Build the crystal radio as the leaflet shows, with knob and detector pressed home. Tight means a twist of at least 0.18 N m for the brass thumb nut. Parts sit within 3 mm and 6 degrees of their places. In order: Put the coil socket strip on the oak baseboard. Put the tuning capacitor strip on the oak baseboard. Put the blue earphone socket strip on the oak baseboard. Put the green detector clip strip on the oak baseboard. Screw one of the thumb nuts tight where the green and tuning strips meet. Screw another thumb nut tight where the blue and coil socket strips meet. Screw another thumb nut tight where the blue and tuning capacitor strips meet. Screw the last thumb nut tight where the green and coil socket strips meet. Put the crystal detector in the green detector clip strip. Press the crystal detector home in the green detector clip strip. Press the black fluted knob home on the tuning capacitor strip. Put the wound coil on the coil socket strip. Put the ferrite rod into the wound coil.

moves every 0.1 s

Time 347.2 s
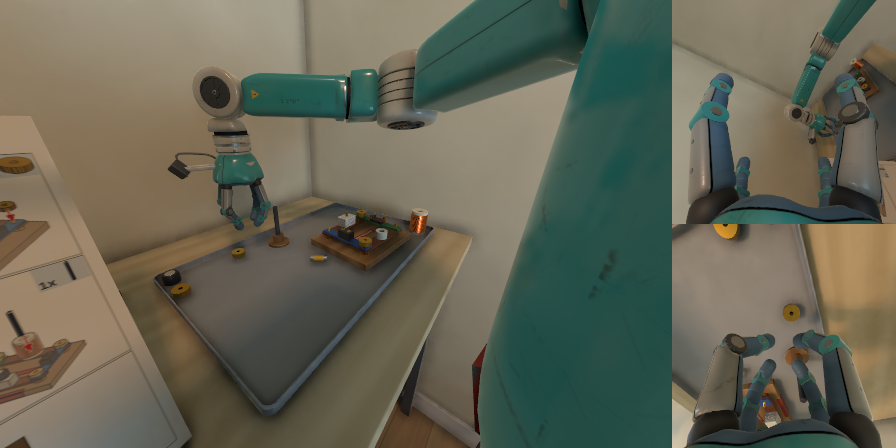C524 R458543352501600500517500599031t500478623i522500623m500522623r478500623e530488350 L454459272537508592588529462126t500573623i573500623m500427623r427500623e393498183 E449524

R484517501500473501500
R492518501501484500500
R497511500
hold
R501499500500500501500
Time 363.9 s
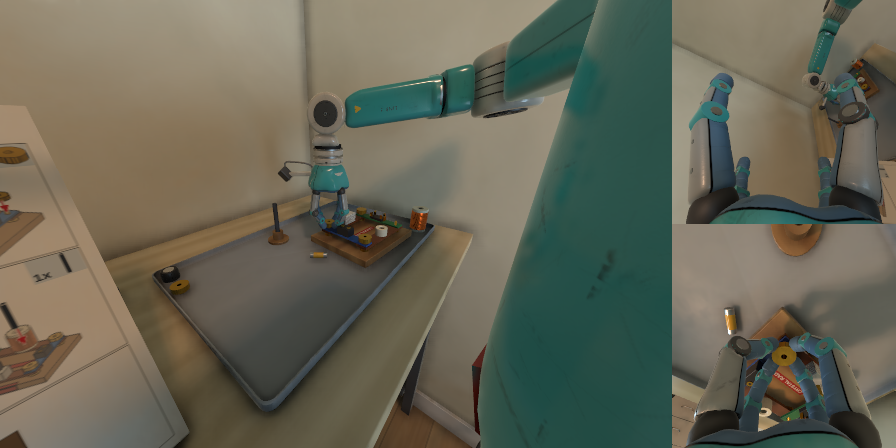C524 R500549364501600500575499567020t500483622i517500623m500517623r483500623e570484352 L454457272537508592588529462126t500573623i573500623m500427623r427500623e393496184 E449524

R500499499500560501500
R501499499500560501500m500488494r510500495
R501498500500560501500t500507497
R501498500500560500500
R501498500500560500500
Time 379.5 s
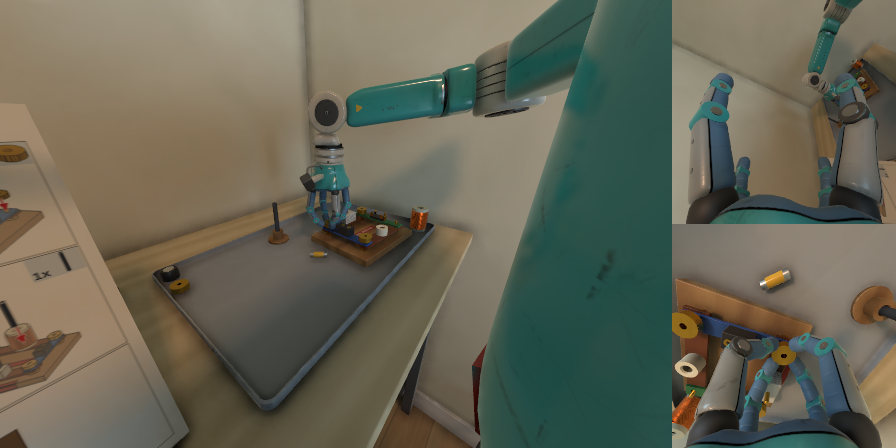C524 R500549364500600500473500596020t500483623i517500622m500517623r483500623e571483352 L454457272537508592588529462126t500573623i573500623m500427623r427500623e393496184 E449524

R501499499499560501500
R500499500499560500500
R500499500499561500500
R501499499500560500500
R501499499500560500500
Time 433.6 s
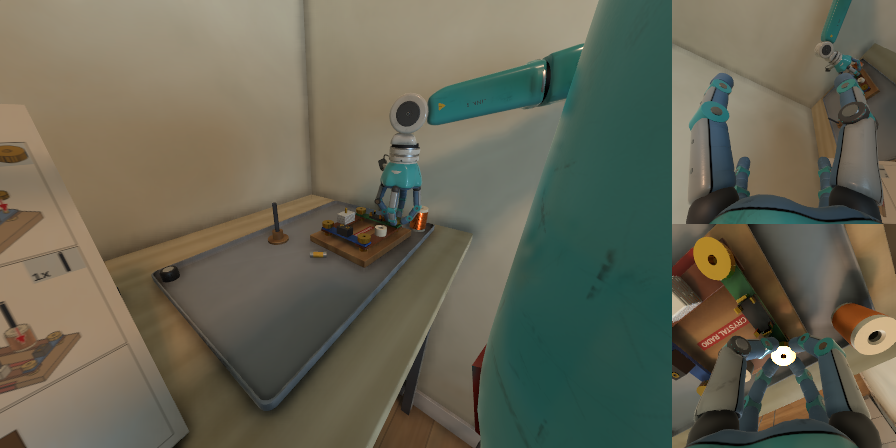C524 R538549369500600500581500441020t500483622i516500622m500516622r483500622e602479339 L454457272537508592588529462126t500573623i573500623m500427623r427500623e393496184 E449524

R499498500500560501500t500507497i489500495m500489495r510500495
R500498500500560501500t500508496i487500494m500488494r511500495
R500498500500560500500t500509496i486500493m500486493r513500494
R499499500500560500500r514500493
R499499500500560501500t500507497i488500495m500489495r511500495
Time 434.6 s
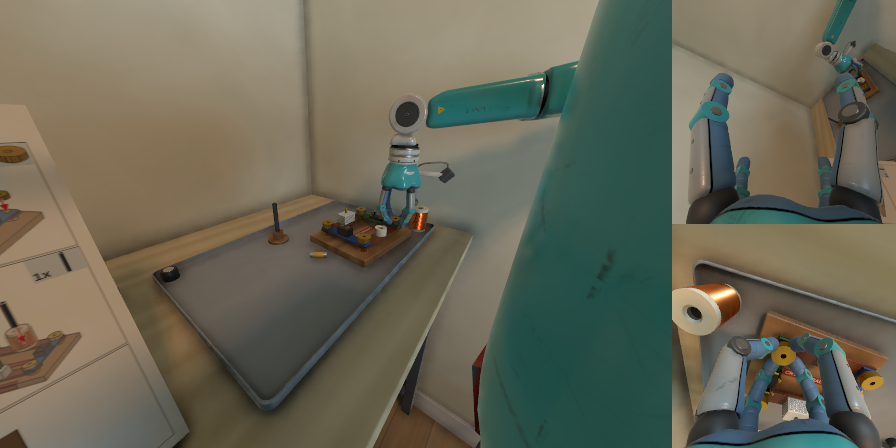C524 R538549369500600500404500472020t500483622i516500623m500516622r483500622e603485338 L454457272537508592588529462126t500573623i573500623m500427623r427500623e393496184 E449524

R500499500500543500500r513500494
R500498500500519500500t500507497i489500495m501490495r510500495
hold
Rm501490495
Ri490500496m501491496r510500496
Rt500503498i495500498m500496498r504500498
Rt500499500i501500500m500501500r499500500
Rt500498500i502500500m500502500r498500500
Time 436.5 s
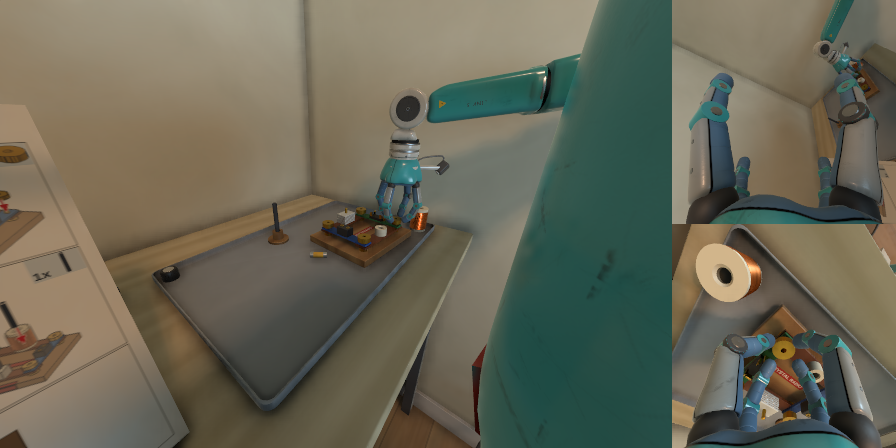C524 R538547369500600499441499419031t500478623i522500623m500522624r478500623e603483338 L454457272537508592588529462126t500573623i573500623m500427623r427500623e393496184 E449524

R501499500501440499500
R500498500501440500500
R500499500500442500500e501497500
R501499499500442500500
R500499499500441500500
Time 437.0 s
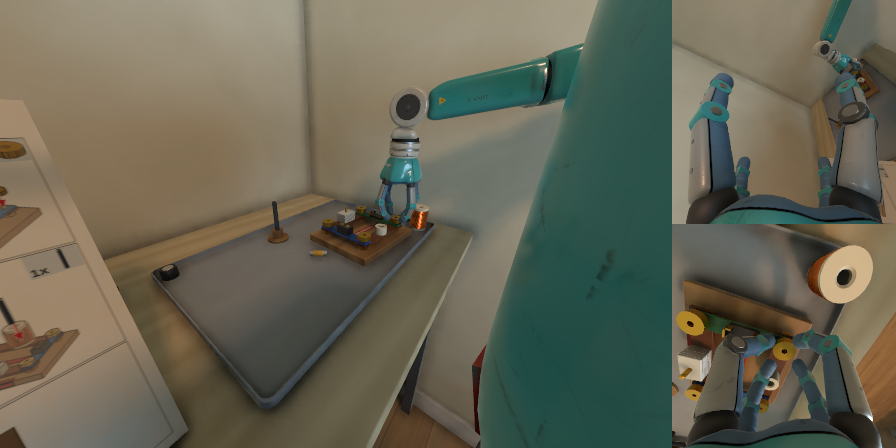C524 R538546369500600499544500410031t500478623i522500623m500522624r478500623e602479338 L454456272537508592588529462126t500573623i573500623m500427623r427500623e393495184 E449524

R500498500500441500500
R501498500501441500500
R501499500501441500500
R500499499500441500500
R500499500500441500500e500500500
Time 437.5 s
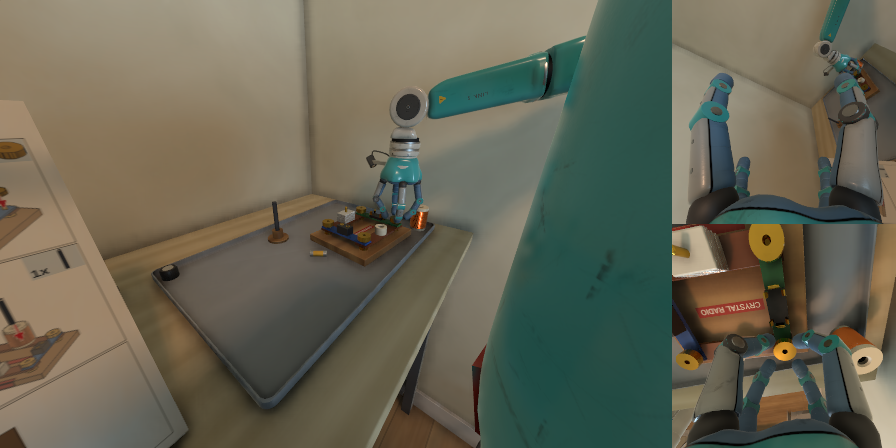C524 R538546369500600499600500499031t500478623i522500623m500522624r478500623e602477339 L454456272537508592588529462126t500573623i573500623m500427623r427500623e393495184 E449524

R500499500500441500500
R501499500500441500500
R501498500501442500500
R500498499501441500500
R500499499500441500500
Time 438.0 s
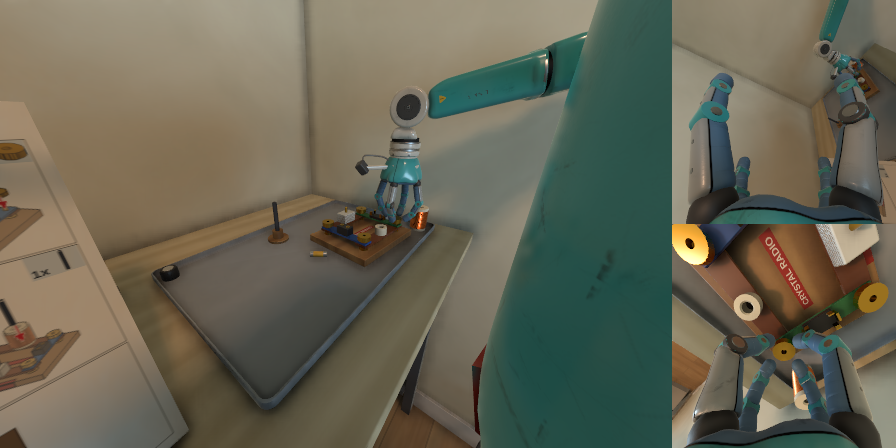C524 R538546369500600500547500588031t500478623i522500623m500522624r478500623e602475339 L454456272537508592588529462126t500573623i573500623m500427623r427500623e393496184 E449524

R500499500500441500500
R501502500501441500500
R501505500501442500500
R501505500500458499500
R500502500500481500500
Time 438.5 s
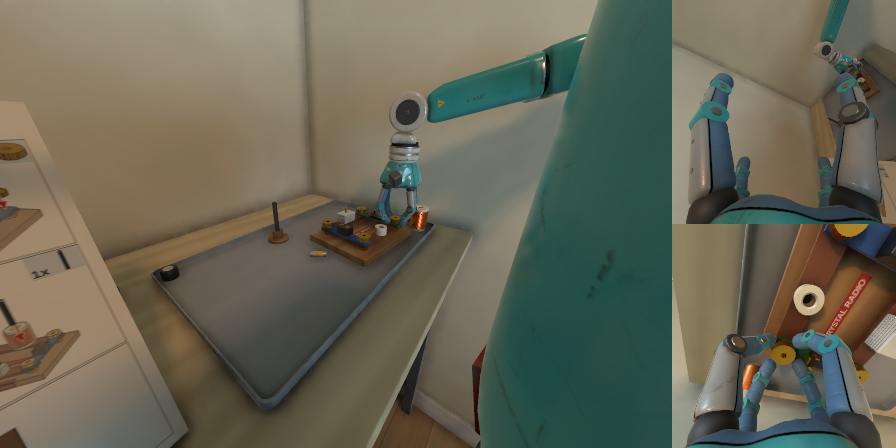C524 R538548369500600500459500591030t500478623i522500623m500522623r478500623e601475339 L454456272537508592588529462126t500573623i573500623m500427623r427500623e393496184 E449524

R500499499500496500500
hold
Rt500502500i499500500m500498500r502500500
Rt500506500i495500500m500495500r506500500
Rm500495500
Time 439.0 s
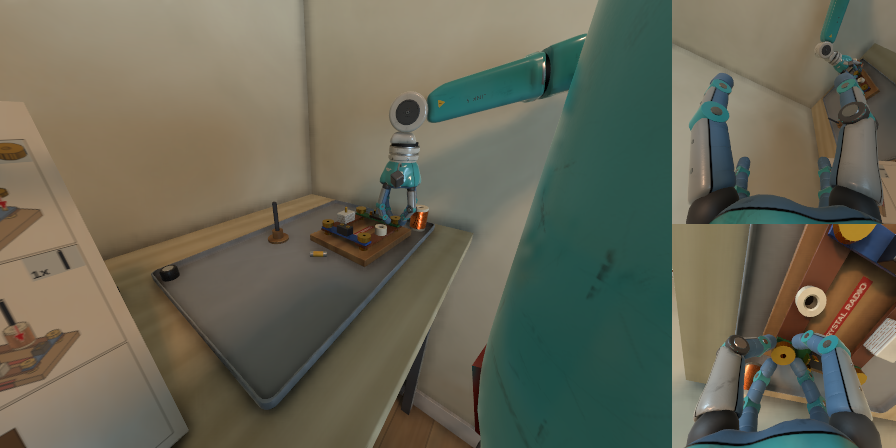C524 R538548369500600500458500591025t500481623i520500623m500519623r480500624e601475339 L454456272537508592588529462126t500573623i573500623m500427623r427500623e393496184 E449524

Rt500506500i495500500m500495500r506500500
Rt500502499i499500500m500498499r503500499
Rt500506497i493500497m500491496r510500496
Rt500510495i488500494m500486493r515500493
Rr514500493
R500499500500501500500
R500499500500517500500i490500495e502504499
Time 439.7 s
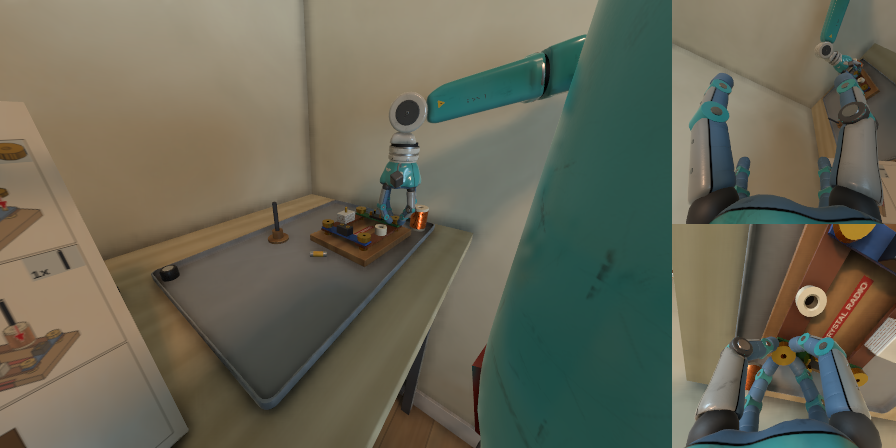C524 R538548369500600500461500592020t500483623i517500622m500517623r483500623e601476339 L454456272537508592588529462126t500573623i573500623m500427623r427500623e392496184 E449524

R500499499500541500500
R500499499500555501500
R500499500500559501500
R500499499500558500500e501507499
R500499499499559500500t500509495i489500495m500486493r514500493
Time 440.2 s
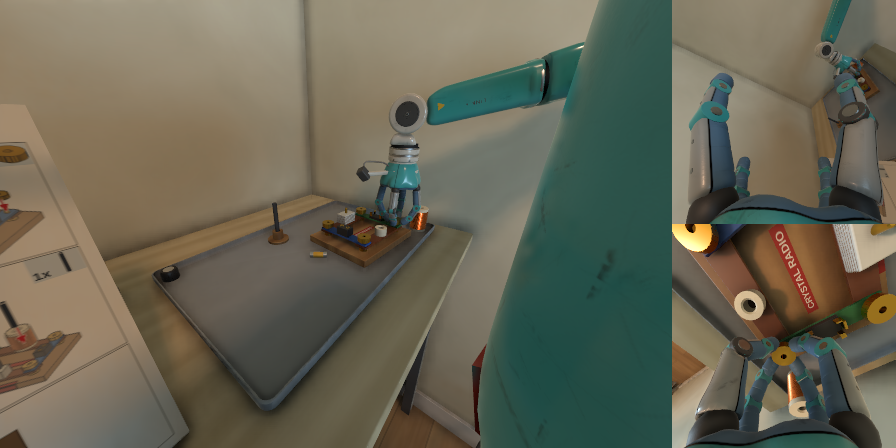C524 R538549369500600500557500582020t500483623i517500622m500517623r483500623e602479339 L454457272537508592588529462126t500573623i573500623m500427623r427500623e393496184 E449524

R500499499500560501500
R500499499500560500500t500511494i487500493m500484491r516500491
R500499499500559500500t500512494i485500492m500482490r518500490
R500499499500559501500
R500498499500558501500
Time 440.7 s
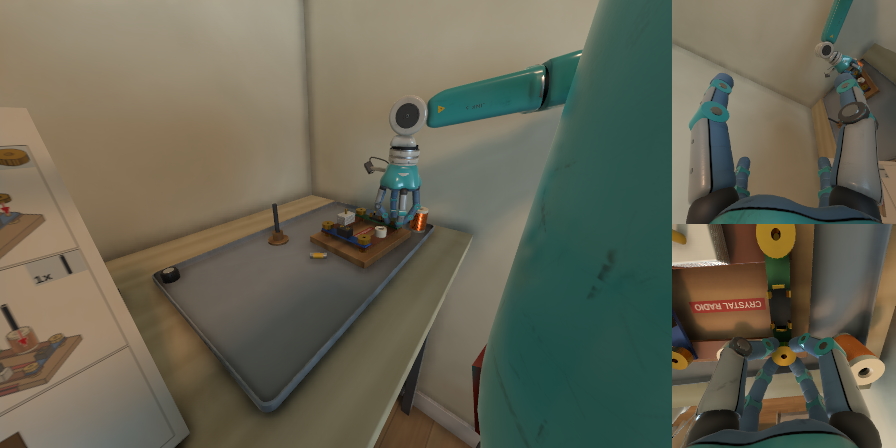C524 R538550369500600500599500486020t500484623i517500622m500517623r483500623e602481338 L454457272537508592588529462126t500573623i573500623m500427623r427500623e393496183 E449524

R500498499499559500500r517500491
R500499500499560500500e499509500
R499498499500559500500
R500498499500559500500
R499499500500559500500
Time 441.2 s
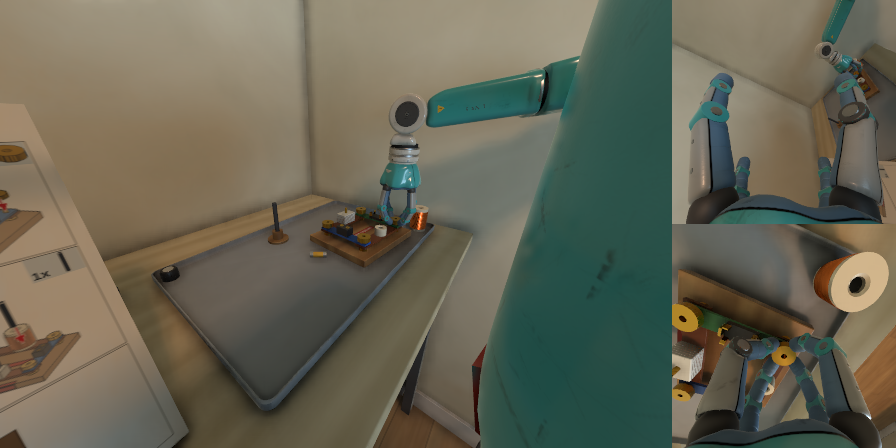C524 R538549369500600499533499406020t500483623i517500622m500517623r483500623e602483338 L454457272537508592588529462126t500573623i573500623m500427623r427500623e393496184 E449524

R499499500500559500500i486500493m500483492r516500492
R500498500500559501500t500511495e501509498
R500499500500559501500t500512494i485500492m500482491r517500491
R499499500500559500500
R499499500500559500500
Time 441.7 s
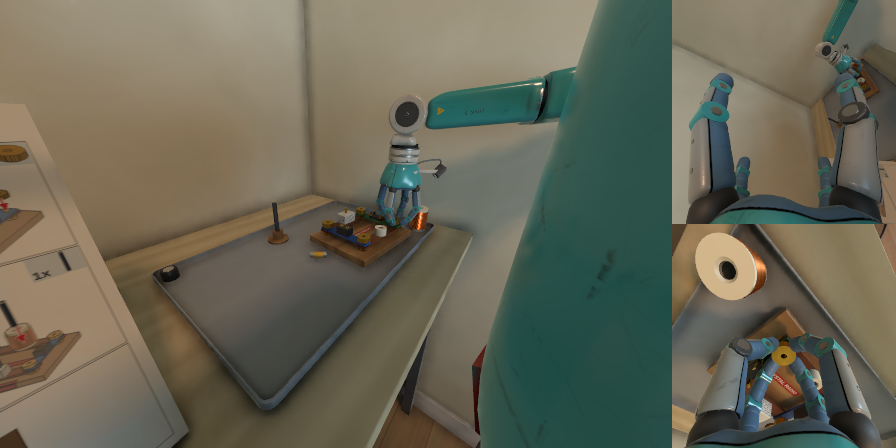C524 R538549369500600499431500428019t500483623i517500622m500516623r484500623e603487337 L454457272537508592588529462126t500573623i573500623m500427623r427500623e392496184 E449524

R500499500500560500500
R500499500500559500500e501512497
R500499500500558500500t500512494i486500493m500484491r516500492
R500499500500542500500t500509496i490500496m501487494r512500495
R500499500500518500500t500510495i488500495m501486493r514500493
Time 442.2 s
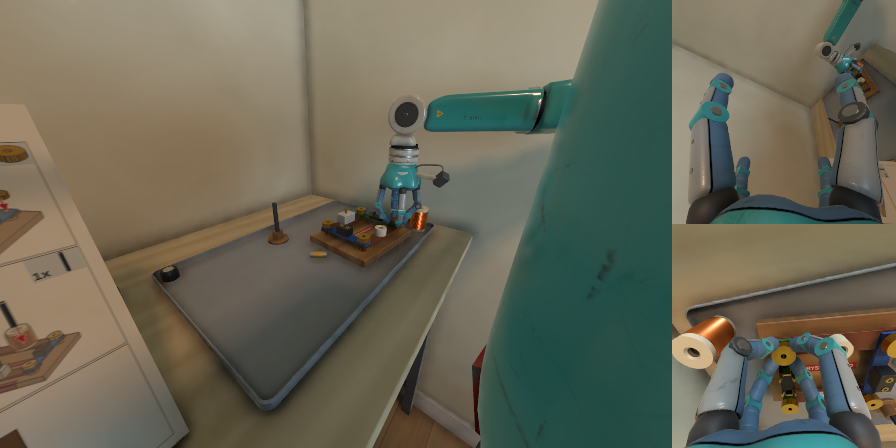C524 R538549369500600500401500510020t500483623i517500622m500516623r483500623e603492336 L454457272537508592588529462126t500573623i573500623m500427623r427500623e393496184 E449524

Rt500509496i490500496m501488494r512500494
R500499500r513500494
Ri489500495m501487494
Rt500504498i495500498m500494498r506500498
Rt500499500i501500500m500501500r499500500
Rt500498500i502500500m500502500r498500500
R500499500t500497500i503500500m500503500r497500500
Rt500497500i503500500m500503500r497500500
hold
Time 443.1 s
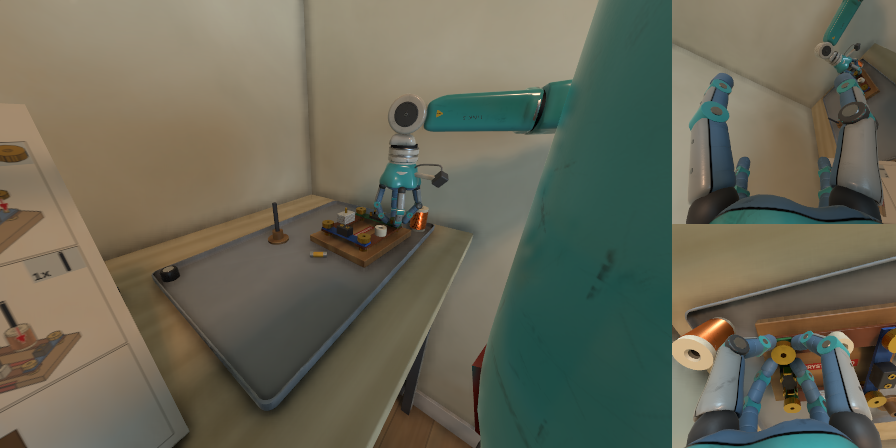C524 R538549369500600500401500511028t500479623i521500623m500520623r479500623e602492336 L454457272537508592588529462126t500573623i573500623m500427623r427500623e393496184 E449524

Rm500503500r498500500
Rt500499500i501500500r498500500
R501496500500483500500i501500500
R501492500500459500500
R501492500500445500500
R501495500500441500500
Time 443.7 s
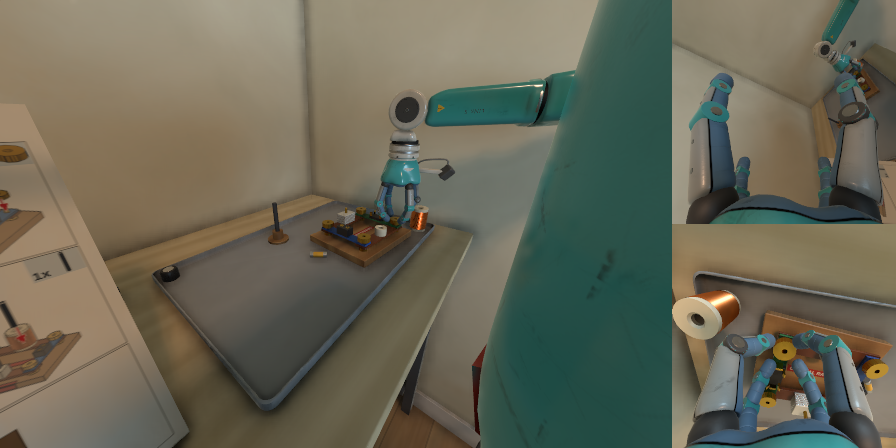C524 R538547369500600500407500462031t500478623i522500623m500522623r477500623e603488337 L454457272537508592588529462126t500573623i573500623m500427623r427500623e393496184 E449524

R500498500500441500500
R500499500501441500500
R500499499501441500500
R501499499500440500500e501496500
R501499500500441500500
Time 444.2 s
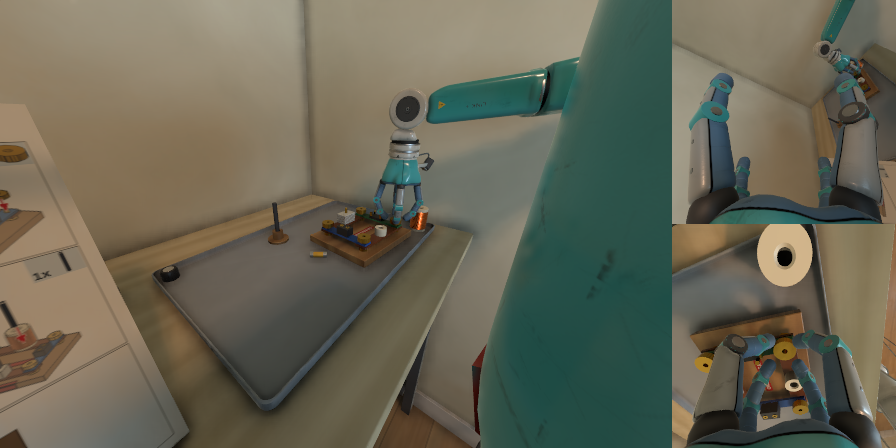C524 R538547369500600499491499400031t500478623i522500623m500522623r477500623e603484338 L454457272537508592588529462126t500573623i573500623m500427623r427500623e393496184 E449524

R500499500501441500500
R500498499501441500500
R501498499500441500500
R501499500500440500500
R501499500501441500500
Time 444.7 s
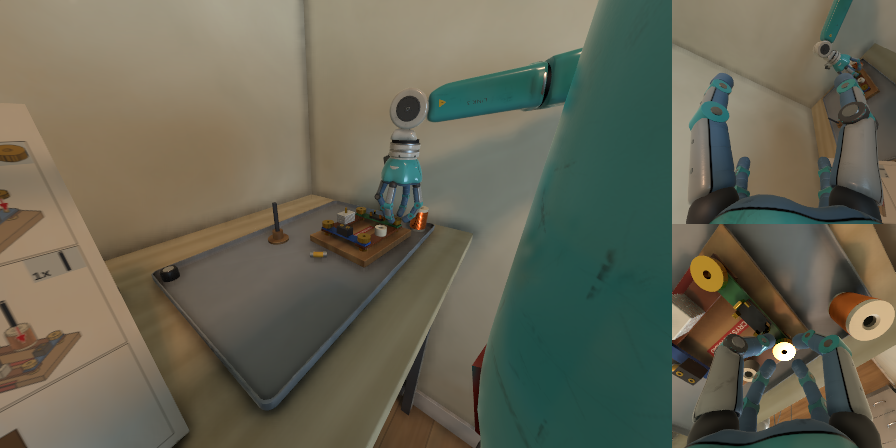C524 R538547369500600499585500447031t500478623i522500623m500522623r477500623e603480338 L454457272537508592588529462126t500573623i573500623m500427623r427500623e393496184 E449524

R500499500501441500500e500499500
R500499499500441500500
R500499500500441500500
R500499500501441500500
R501498500501441500500
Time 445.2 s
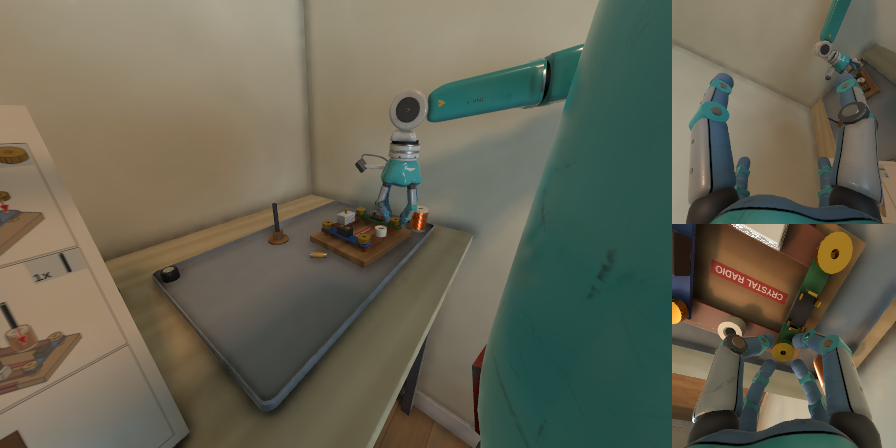C524 R538547369499600500586501551031t500478623i522500623m500522623r477500623e602479338 L454457272537508592588529462126t500573623i573500623m500427623r427500623e393496184 E449524

R501498499501441500500
R501502499500442500500
R500506500500442499500e498507501
R500505500501458500500
R501502500500481500500
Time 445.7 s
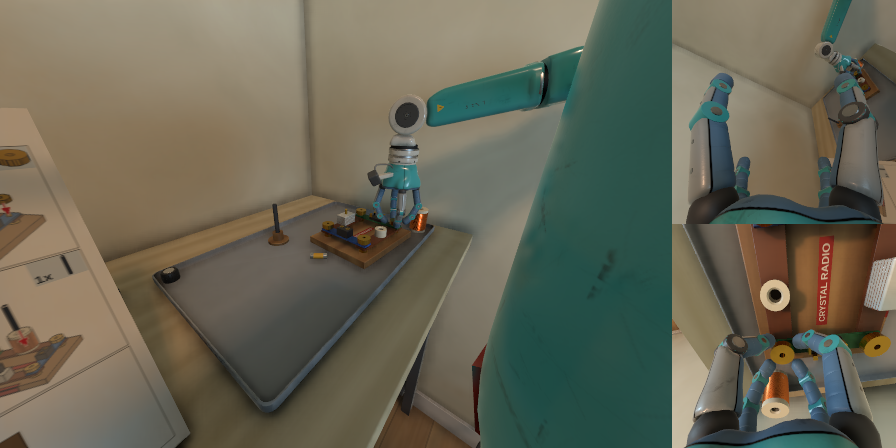C524 R538550369499600500503500600031t500478623i522500623m500522623r477500623e602479339 L454457272537508592588529462126t500573623i573500623m500427623r427500623e393496183 E449524

R501499499500496500500
hold
Rt500502500i499500501m500498500r502500500
Rt500505500i496500501m500495500r506500500
Rt500505500i496500500
